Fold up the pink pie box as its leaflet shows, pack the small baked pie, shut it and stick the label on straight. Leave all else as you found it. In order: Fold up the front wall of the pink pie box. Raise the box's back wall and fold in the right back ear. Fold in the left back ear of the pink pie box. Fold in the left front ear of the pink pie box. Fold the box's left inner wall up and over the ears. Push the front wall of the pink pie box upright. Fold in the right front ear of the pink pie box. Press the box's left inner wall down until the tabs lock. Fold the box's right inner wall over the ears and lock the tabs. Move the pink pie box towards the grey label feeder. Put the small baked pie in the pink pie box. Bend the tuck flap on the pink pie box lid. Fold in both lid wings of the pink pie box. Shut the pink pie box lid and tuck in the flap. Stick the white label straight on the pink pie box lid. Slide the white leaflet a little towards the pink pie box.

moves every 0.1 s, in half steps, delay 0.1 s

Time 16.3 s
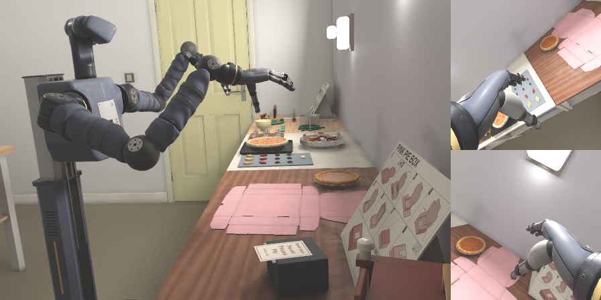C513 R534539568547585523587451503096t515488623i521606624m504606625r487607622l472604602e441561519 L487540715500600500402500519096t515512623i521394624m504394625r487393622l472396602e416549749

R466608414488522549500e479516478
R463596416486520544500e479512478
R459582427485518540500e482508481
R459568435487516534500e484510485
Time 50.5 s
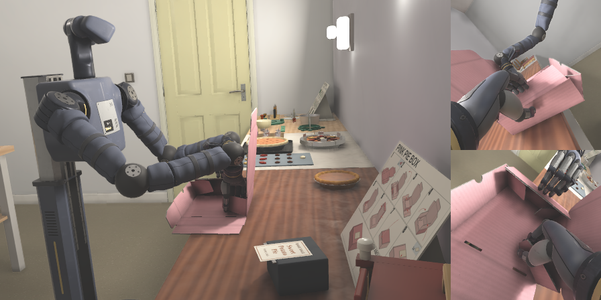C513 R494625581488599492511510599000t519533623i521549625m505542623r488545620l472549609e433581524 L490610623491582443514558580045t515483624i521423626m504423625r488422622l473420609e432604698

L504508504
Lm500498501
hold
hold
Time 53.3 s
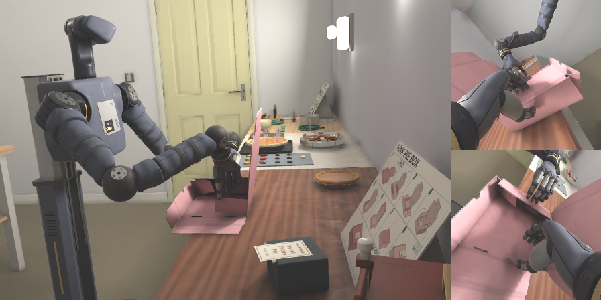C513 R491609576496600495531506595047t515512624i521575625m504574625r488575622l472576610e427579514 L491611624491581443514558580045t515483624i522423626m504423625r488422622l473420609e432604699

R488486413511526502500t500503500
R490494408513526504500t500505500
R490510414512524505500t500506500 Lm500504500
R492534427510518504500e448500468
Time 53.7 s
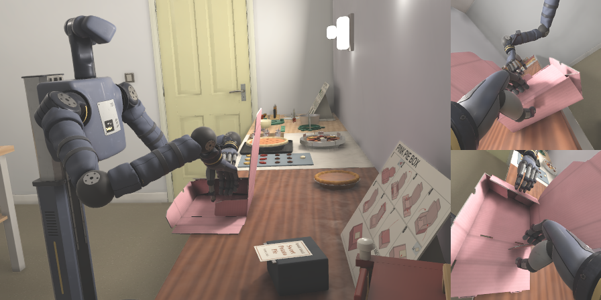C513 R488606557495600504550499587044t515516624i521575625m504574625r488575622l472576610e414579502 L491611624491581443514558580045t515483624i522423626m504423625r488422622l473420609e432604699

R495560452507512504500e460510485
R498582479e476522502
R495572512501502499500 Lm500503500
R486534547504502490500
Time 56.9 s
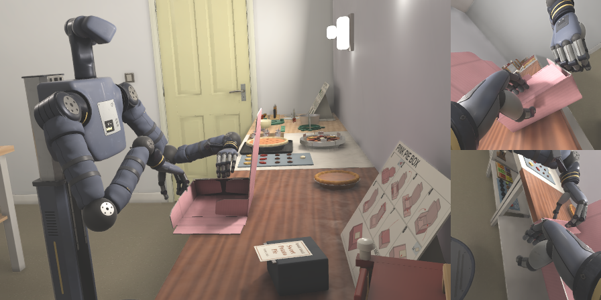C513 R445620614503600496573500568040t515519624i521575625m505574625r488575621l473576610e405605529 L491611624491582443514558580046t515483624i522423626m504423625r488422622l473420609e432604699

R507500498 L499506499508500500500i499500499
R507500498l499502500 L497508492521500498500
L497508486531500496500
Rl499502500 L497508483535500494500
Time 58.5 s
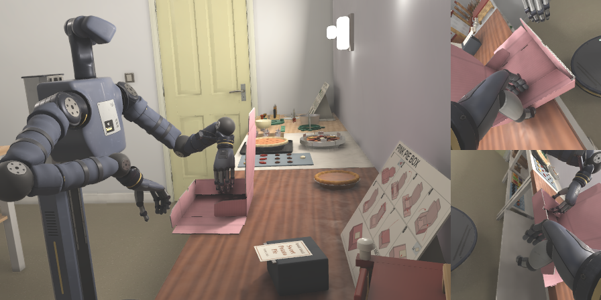C513 R433622566512599499553494584040t515519624i521575625m505574625r488575621l472577609e372565483 L490618620503599514516486598047t515485624i521423625m505422626r488422622l473420609e450593694

R486502430498490496500
R496500466500496497500 Lt500498500m500501500
hold
Lt501498500m500501500
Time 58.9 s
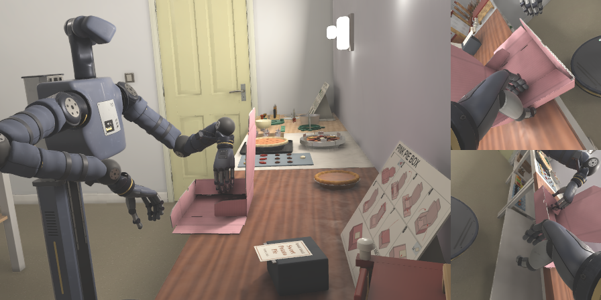C513 R431622555516599500548493588040t515519624i521575625m505574625r488575621l472577609e364546478 L490618620503599514516486598047t515485625i521423625m504422626r488422622l473420609e450593694

hold
Lt501497499m500502499
R507500498 L500504503t500498499i500503500m500501499r500504500l500504500
R535500492500496503500 L502508507m500501500r500505500l500505500
R566500485503494506500 L505512513t500491499m500503500
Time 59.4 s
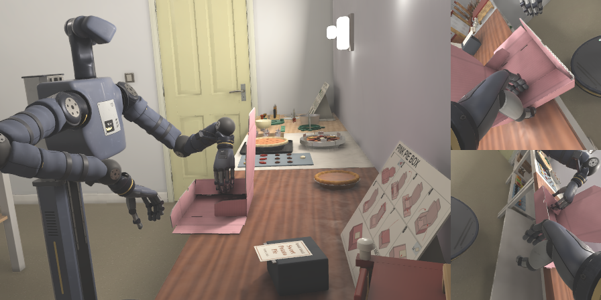C513 R431622555515599500548493588040t515519624i521575625m505574625r488575621l472577609e365546478 L490618620502599514516486598047t515484624i521423625m504421625r488423622l473421609e450593694

R583498481505492507500 L505516513
R586498484503492506500 L502518510t501493500
R583496496503492508500 L502518507t500495500i500503500m500503500r500501500l500501500
R581496507505492510500e576552521 L500520506499500501500t500495500i500503500m500503500r500502500l500502500
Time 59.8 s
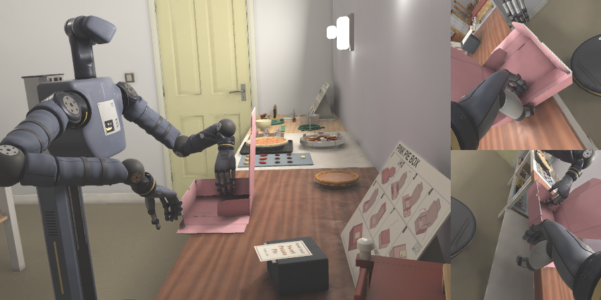C513 R447622551511599503543493590040t515519624i521575625m505574625r488575621l472577609e373557480 L491620622503599514516486598040t515480624i520425625m504423625r488427622l473425609e449593695

R580498523503490508500e583550528 L499522504i500503500r500503500l500503500
R578498534503488508500 L499520504497500500500t499495499
R566498550502484507500 Lt499493499i501502500m500502500r500503500l500503500
R552498562500482503500m499501500 L499510501t499492499m500503500
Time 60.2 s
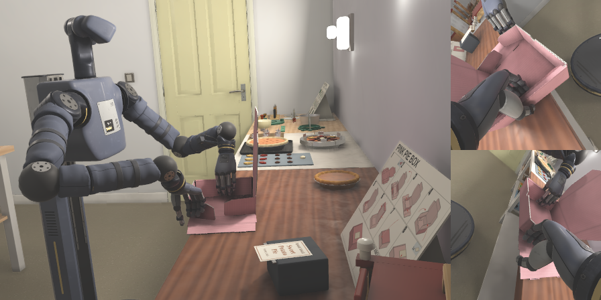C513 R464621555504600507536493593040t515519624i521575625m505574625r488575621l472577609e391568486 L491623622503599512516487598035t516478624i520429624m504426625r488430622l473428609e447594696

R537500572500482500500 Lt500492499i501503500
R518500577499484499500 Lt500491498i500504500m500503499r500501500l500501500
R496502578499488499500 Lt502491498i499505499m500503499r500502500l500502500
R479500576500492500500 Lt502490498i499505499m500503499
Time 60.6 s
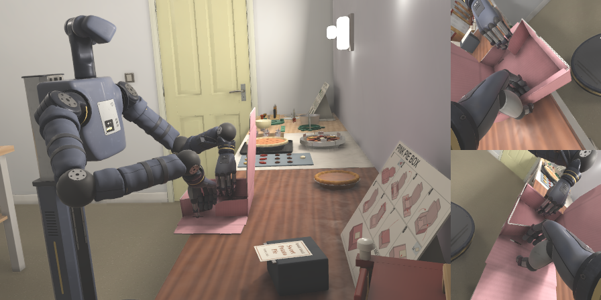C513 R473621570501600507524493597041t515519624i521574625m504575625r488575621l472577609e407576495 L491623622503599512516488598028t514474623i521431624m504429625r488432622l473430609e447594696

R460502569500494500500 Lt503490498i500505499m500503500r500502500
R453500560i501500500 Lt503488497i500506499r500503499l499501500
R467484535 Lt503487497i500507499m500503500l499502500
R492462509 Lt504485496i499508499m500503499r500503499
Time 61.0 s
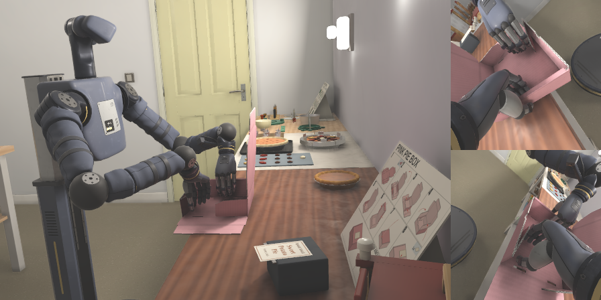C513 R465621586501600506519493598041t515519624i521574625m504575625r488575621l472577609e410580500 L491624622503599512516487598025t514472623i521433624m504432625r488433622l473431609e447594696

R515436487501502501500 Lm500504499
R530420468501506501500 Lt504489497i499504499m500503499
R542438440502516504500 Lt504492499i500502500m500502500r500502500
R549470418502526507500i499500500 Lt504495500i500501500m500501500
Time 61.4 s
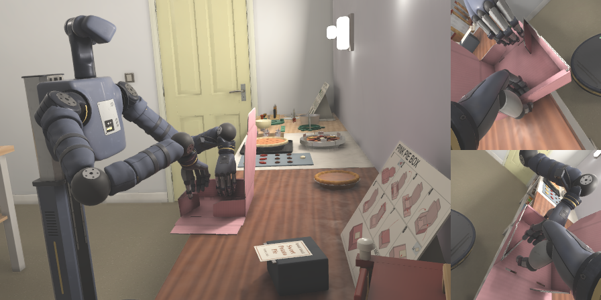C513 R467608584501600507521493597041t515519624i522574625m504575625r488575621l472577609e412575498 L491624622503599512516488598023t514471623i521434625m504432624r487434621l472433609e447594696

R553494405503534508500e473472470 Lt503496500i500501500r500501500
R552506403503536508500 Lt503498500m500500499
R549524409500534508500 Lt503499500i499500500m500499500
R544544423499528507500 Lt502499500i500499500
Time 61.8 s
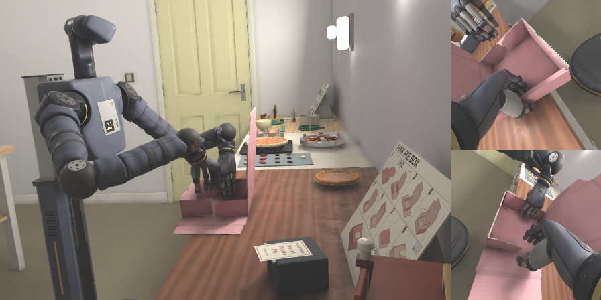C513 R478605564497600509544493590041t515519624i521574625m504575625r488575621l472577609e407569492 L491624622503599512516488598025t515472624i521433625m504432625r487434622l472433609e447594696

R531572455500516503500 Lt501500500
R518590489501506499500 Li500499500
R501564534503504491500
R491522568505508486500 Li500501500
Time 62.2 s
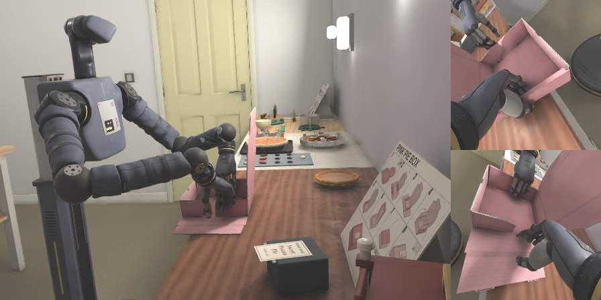C513 R485619554495599511556494583041t515519624i521574625m504575625r488575621l472577609e405573493 L491624622503599512516488598027t515473624i521432625m504431625r487434622l472433609e447594696

R497500585505510483500 Lt500497499i500502500
R510498586504512481500
R526500581499516483500 Lt501496499m500501500l500501500
R538500576497520486500 Lt501496499
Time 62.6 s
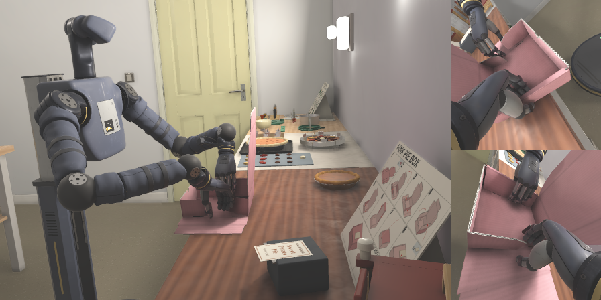C513 R486622570508599514560484578040t515519624i521574625m504575625r488575621l472577609e405579497 L491624622503599512516488598027t515474624i521432625m504431625r487434622l472433609e447594696

R551500569492524488500 Lt500495499i500502499
R555498559488526489500
R535490535491518495500 Li500502500
R509476511 Lr500501500
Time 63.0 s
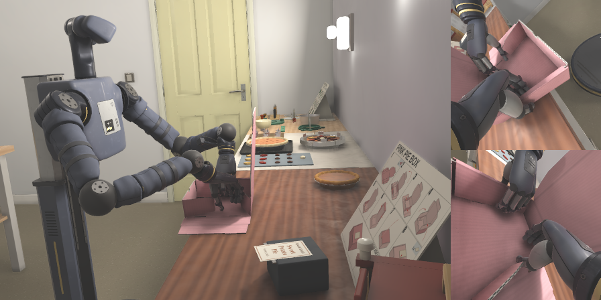C513 R496622585519598506571482568040t515519624i521574625m504575625r488575621l472577609e414587509 L491624622503599512516488598026t516473624i521432624m504432625r487435622l472434609e447594696

R486448498 Li500503500
R472426495499498501500
R472432501493492510500 Lt499497500i500501500
R479452508489484520500
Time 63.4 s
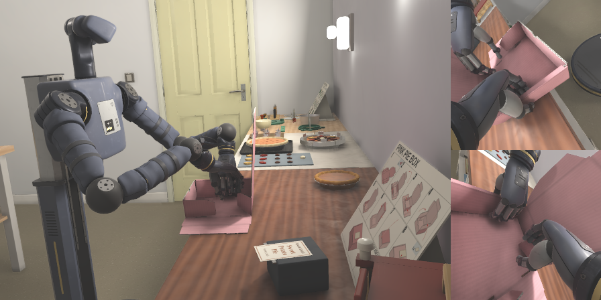C513 R494612586519598504573483566041t515519624i521574625m504575625r488575621l472577609e417585509 L491624622503599512516488598025t516473624i521433625m504432625r487436622l472434609e447594696

R486472512488480524500 Lt499498500
R489492512490482526500 Lt499499500i500501500
R490522510490484523500 Li500499500m500499500
R495552509492488517500 Lt499500500
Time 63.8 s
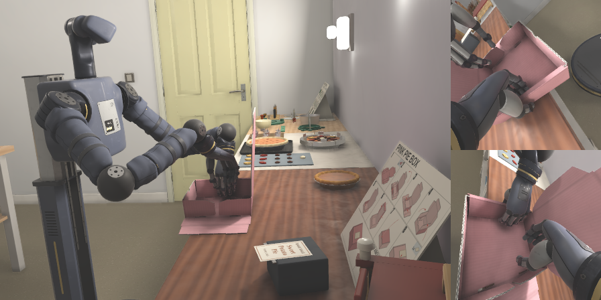C513 R490605588503600497565500576041t515519624i521574625m504575625r488575621l472577609e425578511 L491624622502599512516488598026t516473624i521432625m504432625r487435622l472434609e447594696

R497576506496492510500
R499586501
R500568500
R500542500
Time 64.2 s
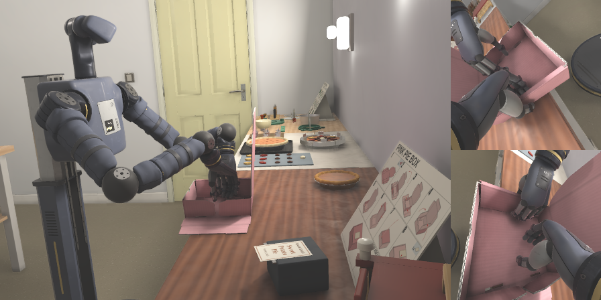C513 R489620589494600493560509580041t515519624i521574625m504575625r488575621l472577609e425581515 L491624622503599512516488598027t515474624i521431625m504431625r487435622l472434609e447594696

R500528500 Li500501500
R499528499
R498528496
Ri501504501
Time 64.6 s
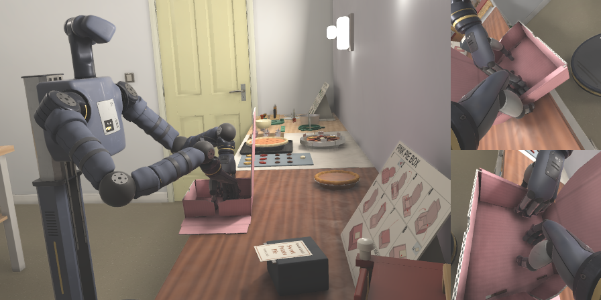C513 R489625590496600495560506580038t515519624i520571624m504573624r488575621l472577609e424584515 L491624622503599512516488598028t515474624i521431625m504431625r487435622l472434609e447594696

R497526494i501505502m500503502
Ri501506502
Rm500504502 Lt500496499i500503499m500501500
Ri501508502 L501504501499494501500t501485496i500509498m500504499r500502499
Rm500505502 L503504503496488502500t503472490i500515496m500507498r501504499
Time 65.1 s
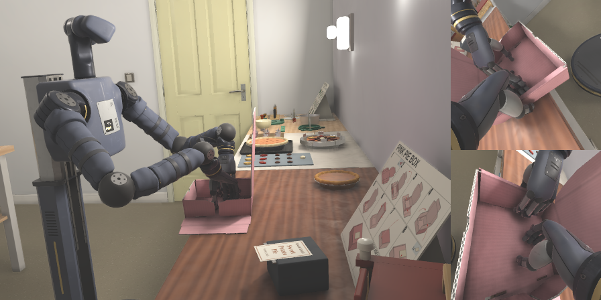C513 R489625590497600496560505580037t515519624i521571624m504572624r488575621l472577609e423584515 L491624622503599512516488598027t515474624i521432625m504431625r487435622l472434609e447594696

Ri500509502 L503504503493490502500t504465485i500519494m500509497r501505499
Ri500510502m500506502 L504504504493496502500
Ri500510503 L504502504490500502500t505467486i499518494m500509497r500506498l500502500
Ri500511503m500506503 L503502503490500502500t505470487r500506498
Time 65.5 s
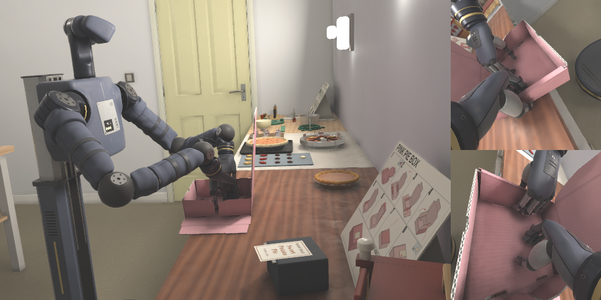C513 R489625590497600495560506580038t515519624i521571624m504572625r488575621l472577609e423584515 L491624623501600508510492599016t514467623i521437624m504436624r488437621l472434609e445596698

Ri501512502m500507502 L501500499490500502500t505471487i499516494m501507498l500503500
Ri501514502m500506502 L503498497490500502500i499516494m501507498r500505499l500503500
Ri501515502 L504498496489500500500m500506498l500503500
Ri501516502 L503498497489500500500t505475488i499515494m500506498r501504499l500503500
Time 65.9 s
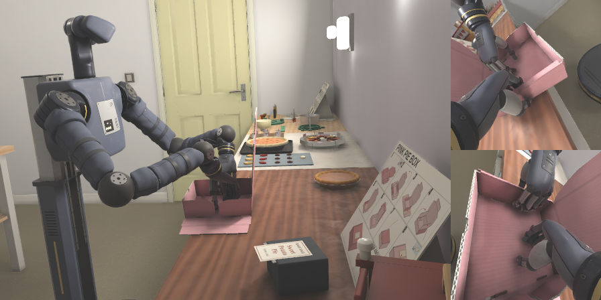C513 R489625590497600495560505580038t515519624i521570625m504574625r488575621l472577609e423584515 L491624625500600501510499600004t514460621i521442623m505441623r488441620l472437609e442596700

Ri501516501m499506502 L504496498490500502500t505474488r501505499
Ri501517501 L504496498490500502500t505473488i499516493m500507498l500502500
Ri501518501 L503496500487500502500i499517493r500506498
Ri501518501 L504496501486500501500i500517493m500508497r500507497l501503499
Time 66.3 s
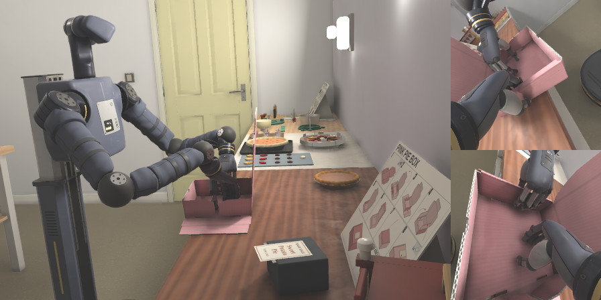C513 R489624590497600496560505580038t515519624i521571625m504574625r488575621l472577609e423584515 L491624625499600494510506599004t514460622i520442624m504441624r488441621l472440609e440597701

Ri501519500 L504496501489500500500t506474487
L506494500489500500500
Rm499503501
L504494498
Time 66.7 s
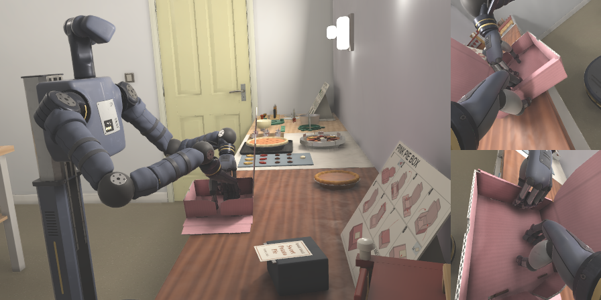C513 R489624590497600496560505580042t515519624i521576625m504576625r488575621l472577609e423584515 L491624625498599486510514599003t515460622i521442624m504442624r487442621l472441609e438598703

Ri501512501
Ri502509501m500501501
R494528497495502506500i502508501
R489524498495506506500i502507501m500500501 L506494497497504500500
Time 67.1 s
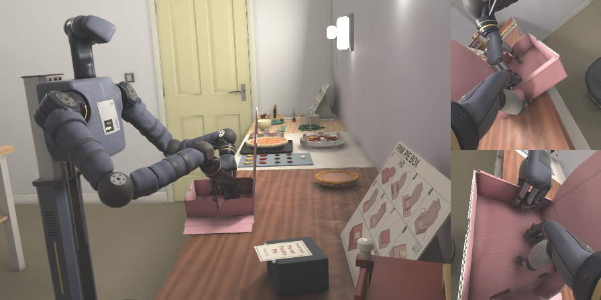C513 R489624590497600496560505580044t515519624i521580625m504577625r488575621l472577609e423584515 L491624626498599486510515598003t515460622i521442625m504442624r487442621l473441609e438598703

R483518498495510506500i501506501 L507494498497510500500
R480518501495512506500i501504501m500498501e497502497 L508494497499512499500i499518491l499501500
R480518501495512506500i501501501m500497501 L508494497499512499500
R484518499495508506500i501500500m501496500
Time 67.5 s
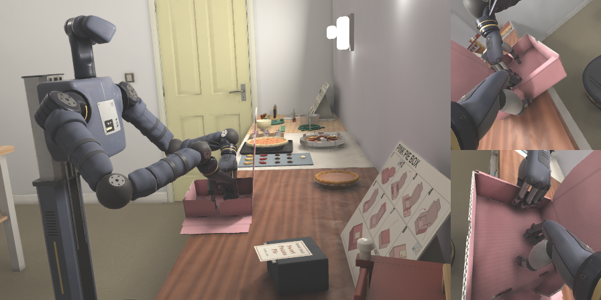C513 R488624590497600496565505576046t515519624i521582626m503578626r488575621l472577609e422584514 L491624626497599485517515597003t516460622i522441625m504442624r487442621l473441609e440598702

Ri501499500m501496500
Ri501498500
Ri501497500m500497499
Ri501496500 Lt503481492i498514494m501506497r501505498l500501500
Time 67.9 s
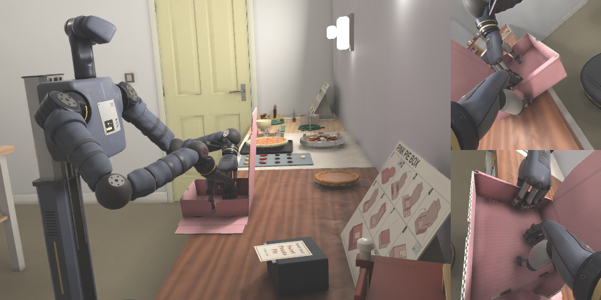C513 R487624590497600496568505573043t515519624i521580626m504575626r488575621l472577609e422585513 L491624625496599485520515597003t516460622i523442625m504442624r487442621l472441609e441597701

Ri501495500 L504498498t501493498i499505498m500502499r500502499
Ri501494500m500501500 L504498498501498499500t500501500i500499500m500499500r500499500l500499500
R494518497i501493500 L500484497510492498500t500502500i500498500m499498500r500498500l500498500
Ri501493500 L496462496520486496500t500503500i501497500m500497500r500497500l500498500
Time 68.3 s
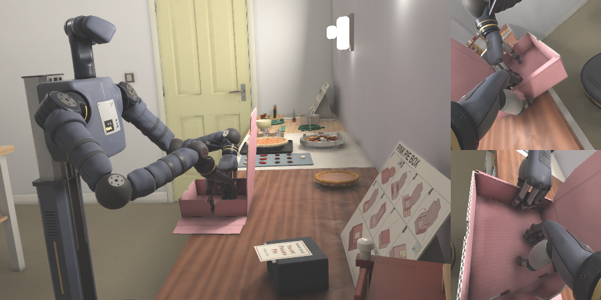C513 R487624590496600496568505573042t515519624i521578626m504574625r488575621l472577609e422585514 L491624625497599487519514597007t516462622i523440625m504440625r487441621l472440609e441597701

Ri500494500 L494446497520486496500t500503500i501496500m500496500r500497499l500498500
L493440502515490498500t500508501i500494500m500494500r500494499l498491500
L498442517510494498500t500508501i498496500r500493500l499491499
L504454528t500507501r500494500l501493499
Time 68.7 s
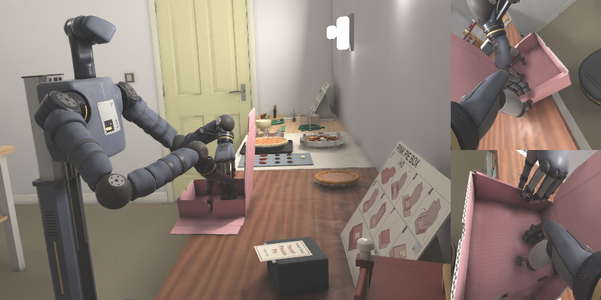C513 R486624590496600496568506573040t515519624i522573626m504574625r488575621l472577609e422585514 L490612626500600499511501599019t516468623i523434625m504434625r487434621l471433610e445593702

L505490524r500498500l501499500
Ri499499500 L502524510i499500501r500501500
L501540501t500501501
Ri499500500m500501500 L503542503501500501500i500498501m501500501
